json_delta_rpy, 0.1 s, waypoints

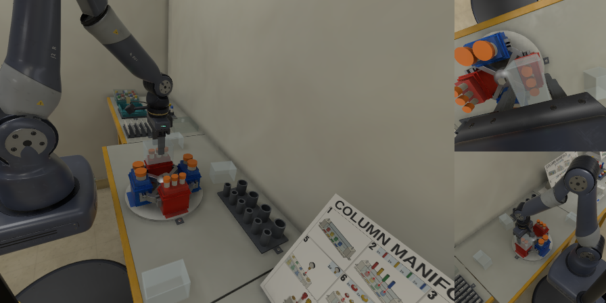R 386 105 949, 0 1 -100, -1 100 1, 59. Base. Camera 195 -583 1363, 50 70 -50, 85 -50 15

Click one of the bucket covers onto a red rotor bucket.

{"arm": {"position": {"x": 0.4, "y": 0.7, "z": -1.4}, "grip": 0.46}, "base": {"forward": 0.4, "left": 0.7, "turn_left": 0.0}}
